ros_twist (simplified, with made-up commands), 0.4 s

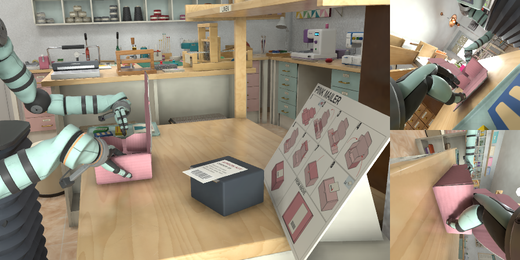R 443 -107 805, 65 17 -74, 2 97 24, 6, tips 14 32 103, 18 49 104, 4 51 105. L 433 248 823, 15 -70 -70, 0 71 -71, 22, tips 13 -22 105, 18 -56 105, 4 -56 105. Base. Camera 458 -1001 1142, 17 95 -26, 98 -18 -3

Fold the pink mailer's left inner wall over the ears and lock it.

right_twist: {linear: {x: 0.000, y: 0.000, z: 0.000}, angular: {x: 0.00, y: 0.00, z: 0.00}}
right_gripper: {position: 0.000}
right_thumb: {thumb_x: 0.000, thumb_y: 0.000, thumb_z: 0.000}
right_index: {index_x: 0.000, index_y: 0.000, index_z: 0.000}
right_middle: {middle_x: 0.000, middle_y: 0.000, middle_z: 0.000}
left_twist: {linear: {x: -0.002, y: -0.035, z: -0.042}, angular: {x: 0.00, y: 0.00, z: 0.02}}
left_gripper: {position: 0.022}
left_thumb: {thumb_x: 0.000, thumb_y: 0.000, thumb_z: 0.000}
left_index: {index_x: 0.000, index_y: 0.000, index_z: 0.000}
left_middle: {middle_x: 0.000, middle_y: 0.000, middle_z: 0.000}
cmd_vel: {linear: {x: 0.000, y: 0.000}, angular: {z: 0.000}}
